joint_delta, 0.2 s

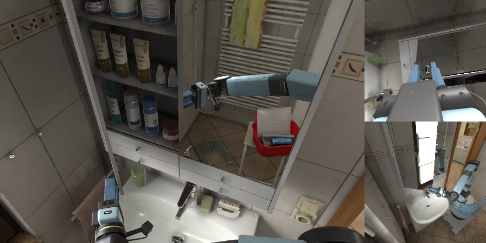R joints 7 7 23 110 -102 74 28, 791 -56 1331, 58 -81 0, 0 0 100, 30. Camera 428 249 1953, 32 -68 -66, -91 -42 -1

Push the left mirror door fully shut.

R527456478547493453515500
